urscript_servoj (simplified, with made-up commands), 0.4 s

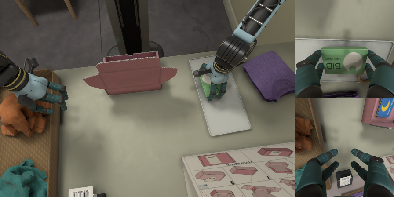R joints 93 68 -94 110 95 -71 -50, 482 -242 947, 17 26 -95, -4 97 25, 31, tips 18 -23 131, 19 24 131, -19 23 131, -19 -23 132. L joints 86 67 -108 111 80 -71 51, 423 290 818, 0 0 -100, -100 -8 0, 103, tips 19 58 131, 19 -61 131, -19 -60 132, -19 59 132. Torso joints 673. Base. Camera 694 28 1507, -33 2 -94, 12 99 -2
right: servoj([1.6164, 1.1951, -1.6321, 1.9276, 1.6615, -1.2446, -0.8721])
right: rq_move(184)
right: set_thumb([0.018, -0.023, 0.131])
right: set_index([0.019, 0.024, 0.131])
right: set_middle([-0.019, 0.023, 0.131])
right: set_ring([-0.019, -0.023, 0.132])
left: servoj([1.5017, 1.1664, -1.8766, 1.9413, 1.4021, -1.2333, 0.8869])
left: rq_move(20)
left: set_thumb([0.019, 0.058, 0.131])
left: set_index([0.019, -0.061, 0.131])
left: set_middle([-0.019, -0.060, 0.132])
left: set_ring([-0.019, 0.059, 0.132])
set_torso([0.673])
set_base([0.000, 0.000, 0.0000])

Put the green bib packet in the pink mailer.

right: servoj([1.6165, 1.1947, -1.6323, 1.9278, 1.6602, -1.2444, -0.8714])
right: rq_move(185)
right: set_thumb([0.018, -0.023, 0.132])
right: set_index([0.019, 0.023, 0.131])
right: set_middle([-0.019, 0.024, 0.131])
left: servoj([1.5328, 1.1868, -1.8484, 1.9657, 1.4312, -1.2850, 0.8796])
left: rq_move(54)
left: set_thumb([0.019, 0.053, 0.132])
left: set_index([0.019, -0.054, 0.133])
left: set_middle([-0.019, -0.053, 0.133])
left: set_ring([-0.019, 0.053, 0.133])
set_base([0.000, 0.000, -0.0001])
